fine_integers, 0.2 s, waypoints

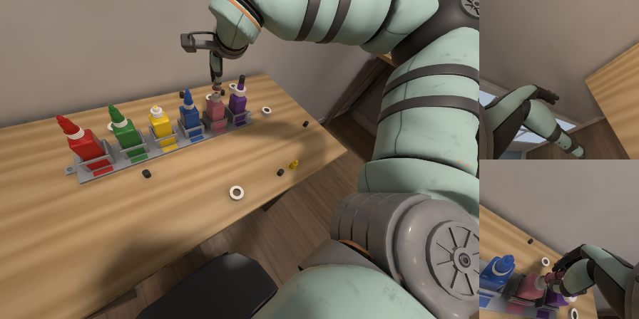R 559 -246 154, 0 0 -100, 94 -35 0, 13, tips 13 27 104, 18 52 105, 3 54 105. L 441 388 285, 0 1 -100, -95 -30 0, 81, tips 13 10 103, 18 -89 104, 3 -90 105. Base. Camera 216 -46 406, 38 -41 -83, -53 -83 17
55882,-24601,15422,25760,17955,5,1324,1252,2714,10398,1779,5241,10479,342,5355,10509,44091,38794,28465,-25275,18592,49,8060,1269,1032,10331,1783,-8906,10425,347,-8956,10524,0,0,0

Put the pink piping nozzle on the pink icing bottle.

55903,-24500,14277,25683,18069,-13,0,1323,3079,10325,1746,4972,10426,348,5210,10418,44127,38792,28444,-25274,18593,56,8060,1269,1032,10331,1783,-8906,10425,347,-8956,10524,2,-8,-3
